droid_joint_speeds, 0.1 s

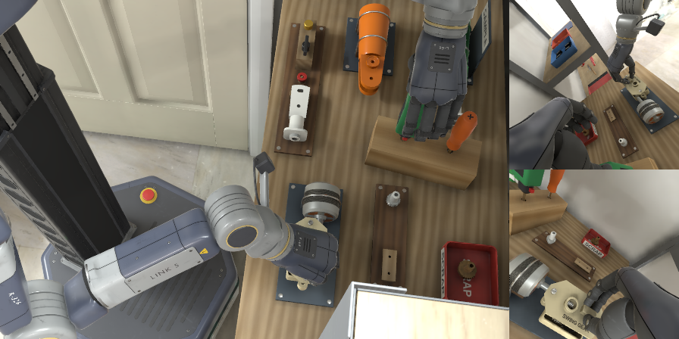R joints 25 18 -74 96 -2 -68 34, 433 25 917, 0 1 -100, 94 34 1, 7, tips 15 34 124, 25 56 125, 6 57 125, -10 43 56, -22 42 51. L joints 62 55 -61 87 82 -91 -54, 478 266 1072, 0 0 -100, -37 93 0, 63, tips 15 -8 124, 21 -86 126, 4 -85 126, -13 -86 122, -28 -89 109. Torso joints 718. Base. Camera 484 -277 1935, -18 36 -91, 89 46 1

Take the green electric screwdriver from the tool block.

[0.05, -0.06, -0.02, -0.08, -0.04, 0.11, -0.02, 1.00, 0.000, 0.000, 0.000, 0.000, 0.000, 0.000, 0.000, 0.000, 0.000, 0.000, 0.000, 0.000, 0.000, 0.000, 0.000, -0.09, 0.23, 0.13, -0.62, 0.21, -0.29, -0.81, 0.35, 0.000, 0.000, 0.000, 0.000, 0.000, 0.000, 0.000, 0.000, 0.000, 0.000, 0.000, 0.000, 0.000, 0.000, 0.000, 0.001, 0.000, 0.000, 0.00]
